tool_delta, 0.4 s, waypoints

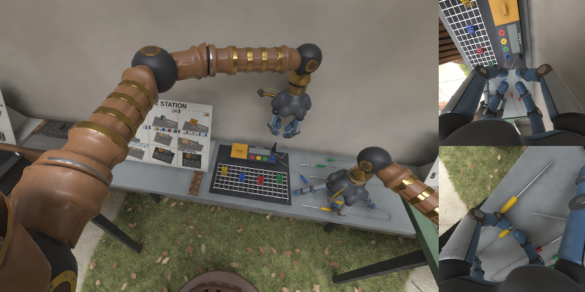R 458 761 342, 0 100 -1, 20 0 98, 16, tips 0 -18 163, 146 0 158, 0 18 163, -144 0 160. L 246 556 546, 0 100 -1, -39 1 92, 29, tips 0 25 179, 24 0 179, 0 -24 179, -25 0 179. Base. Camera 769, 0 77 64, 100 0 0

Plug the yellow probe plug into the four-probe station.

R500500508499500499499t500499500i500500500m500500500r498500498 L500500499t500501501i500500500m500500500r499500500 B500500500
